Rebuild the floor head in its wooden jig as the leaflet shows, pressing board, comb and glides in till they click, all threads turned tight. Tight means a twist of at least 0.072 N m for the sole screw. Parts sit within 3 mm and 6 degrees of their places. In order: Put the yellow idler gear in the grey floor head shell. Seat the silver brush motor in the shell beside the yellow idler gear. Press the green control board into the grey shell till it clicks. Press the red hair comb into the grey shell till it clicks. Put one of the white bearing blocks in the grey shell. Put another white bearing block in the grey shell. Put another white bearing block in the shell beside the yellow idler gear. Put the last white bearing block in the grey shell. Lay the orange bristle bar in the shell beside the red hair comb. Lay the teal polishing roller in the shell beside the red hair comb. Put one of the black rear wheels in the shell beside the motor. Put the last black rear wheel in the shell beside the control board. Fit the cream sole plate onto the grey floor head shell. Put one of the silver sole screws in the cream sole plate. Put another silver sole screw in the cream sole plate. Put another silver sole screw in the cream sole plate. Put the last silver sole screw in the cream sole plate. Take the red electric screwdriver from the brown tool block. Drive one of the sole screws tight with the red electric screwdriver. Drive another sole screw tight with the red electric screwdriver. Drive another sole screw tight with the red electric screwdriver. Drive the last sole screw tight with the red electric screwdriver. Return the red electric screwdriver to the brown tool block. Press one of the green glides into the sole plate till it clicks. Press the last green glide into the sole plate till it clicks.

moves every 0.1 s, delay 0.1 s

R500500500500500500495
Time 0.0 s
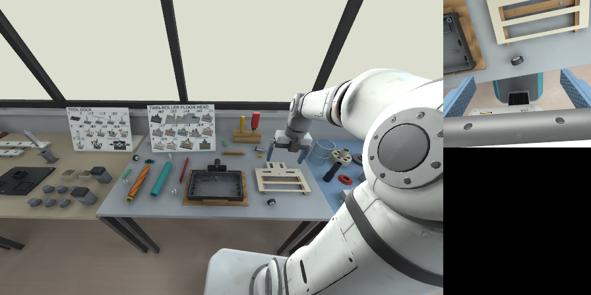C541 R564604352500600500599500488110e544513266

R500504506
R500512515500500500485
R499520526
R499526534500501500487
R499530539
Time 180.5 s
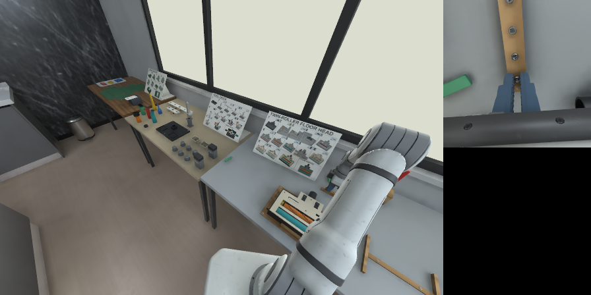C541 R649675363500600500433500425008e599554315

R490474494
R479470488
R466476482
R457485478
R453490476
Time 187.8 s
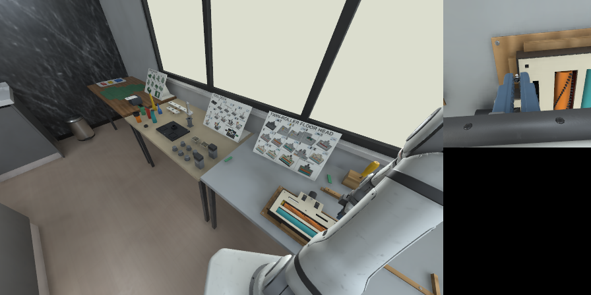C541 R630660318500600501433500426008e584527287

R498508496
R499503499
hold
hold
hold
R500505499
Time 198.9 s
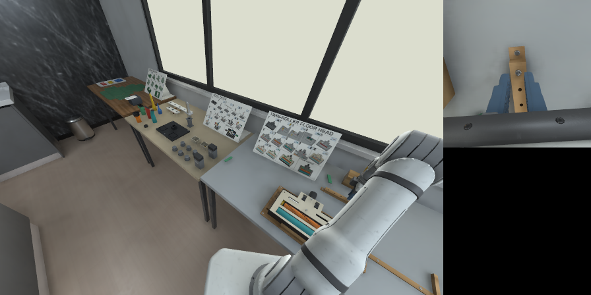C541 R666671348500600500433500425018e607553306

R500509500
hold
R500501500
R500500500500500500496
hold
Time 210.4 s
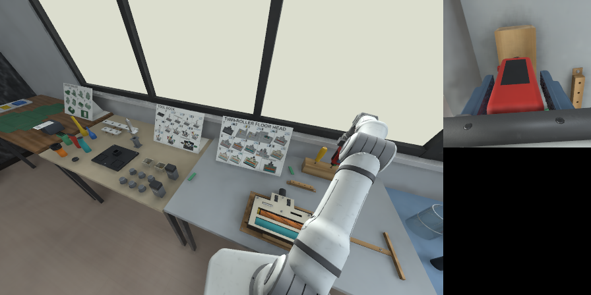C541 R663643392499600499461499408058e601568325

R500499500500500500460
R500499500500500500460
hold
R500500500500500500460
R500500500500500500460
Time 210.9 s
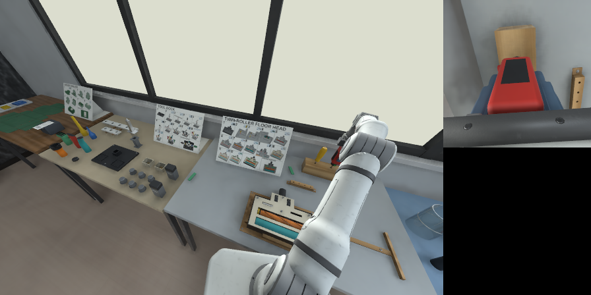C541 R663643392499600499461499408042e601568325

R500500500500500500490
R500500500500500500490
R500500500500500500490
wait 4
R500486499
R500471499
R500454499
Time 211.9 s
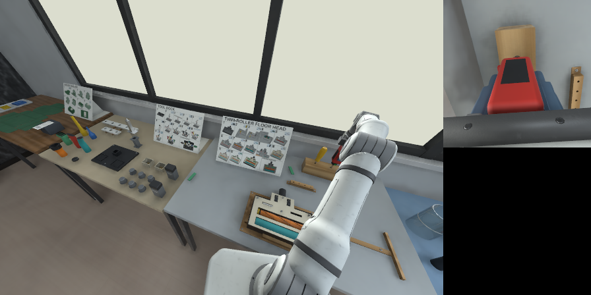C541 R663640392499600499461499408042e601567324

R499447498
R494450493
R487461485
R477480474
R470496466
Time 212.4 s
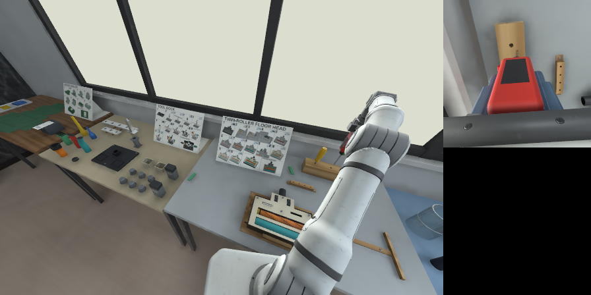C541 R659617388499600500461499408042e598558320

R465504460
R463505458
R462506457
R463506457
R463506457
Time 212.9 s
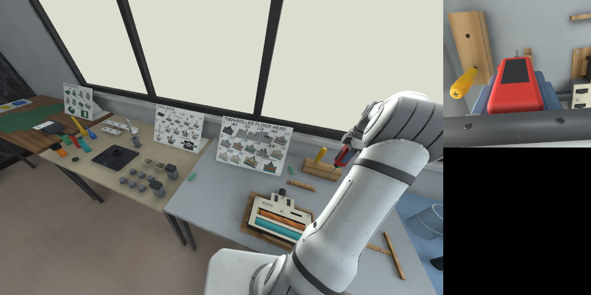C541 R640620367500600500461500408042e582533303

R463506457500500500500
R463506458
R463505458
R463505458
R463506458
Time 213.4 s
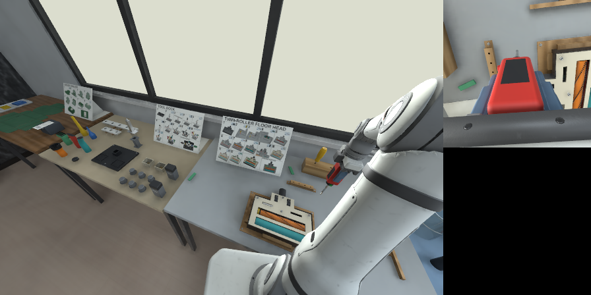C541 R620624344500600500461500408042e567520286

R466505461
R470504466
R477503474
R484502481
R491501490
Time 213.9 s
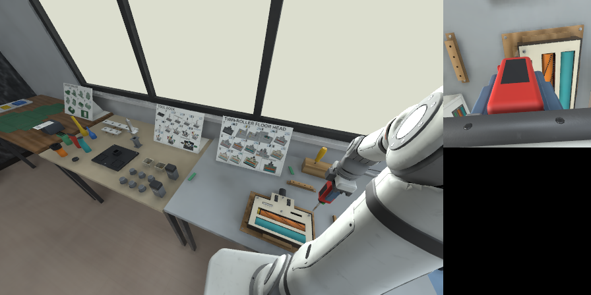C541 R605627327500600500461500408042e554514271

R496500496
hold
hold
R498503500
R495507500501499500500
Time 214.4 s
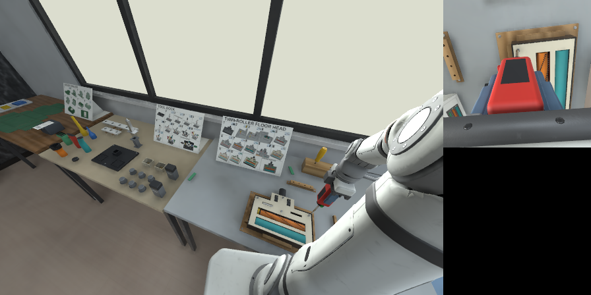C541 R603628325500600500461500408042e552514269

R496509500
R498507500
R500507500
R500506500
R500506500
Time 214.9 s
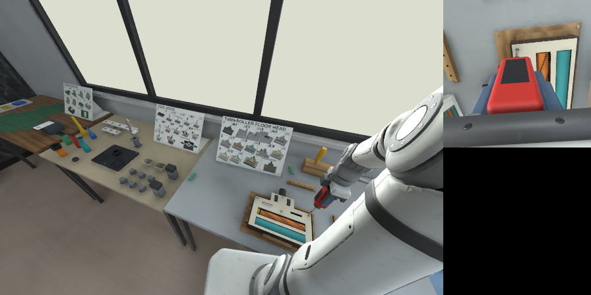C541 R602631325500600500461500408042e553514271

hold
hold
hold
hold
R500507500
